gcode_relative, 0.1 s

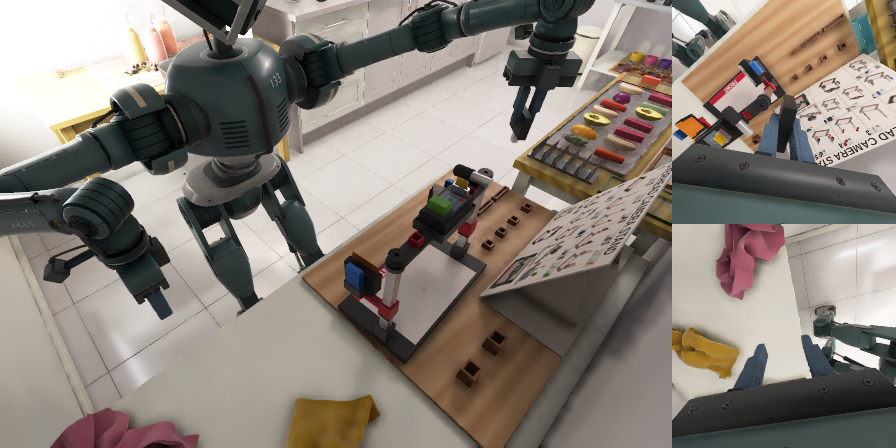R 350 -370 1017, 0 0 -100, -100 0 0, 48. L 564 336 1172, 2 0 -100, 72 69 1, 15. Base. Camera 803 -380 1544, -52 47 -71, 67 74 0

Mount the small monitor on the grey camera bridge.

T2 G91 G1 X-1.6 Y-26.3 Z3.0 A-0.2 B0.1 C9.5 S10.5
